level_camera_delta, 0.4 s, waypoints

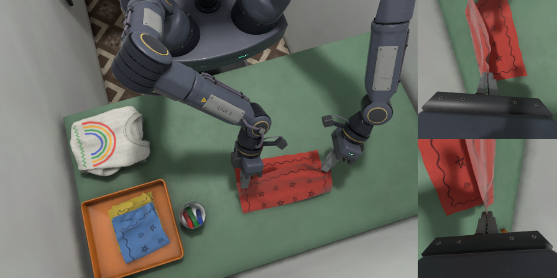R 99 902 102, -4 79 -61, 22 -59 -78, 2. L 343 899 150, -32 79 -52, 18 59 78, 2. Base. Camera 984, 0 97 25, 100 0 0

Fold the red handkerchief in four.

R496529526490501497501 L497531528487509494501 B500500500
